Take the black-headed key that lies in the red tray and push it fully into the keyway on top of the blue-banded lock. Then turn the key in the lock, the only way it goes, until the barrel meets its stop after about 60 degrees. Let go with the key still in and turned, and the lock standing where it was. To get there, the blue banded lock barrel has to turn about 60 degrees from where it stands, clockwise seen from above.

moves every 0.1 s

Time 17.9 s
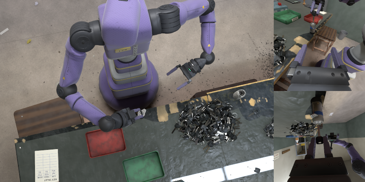C578 R507816291570564531460500592020e431793312 L542820327419524447443492582068e574785403

R499506501
R499506501
R499506501
R499507501
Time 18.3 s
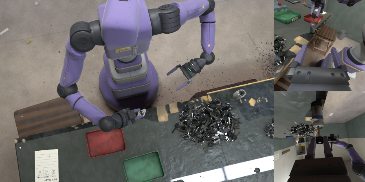C578 R507819291571564531460500592020e431794313 L542820327419524447443492582068e574785403

R499508501
R499509501
R499510500
R498510500
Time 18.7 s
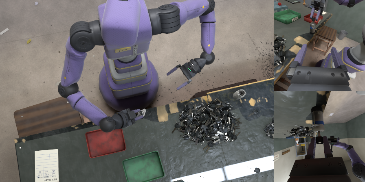C578 R507823291571564531460500591020e432795314 L542820327419524447443492582068e574785403

R498508501
R499507501
R499505501
R499503501
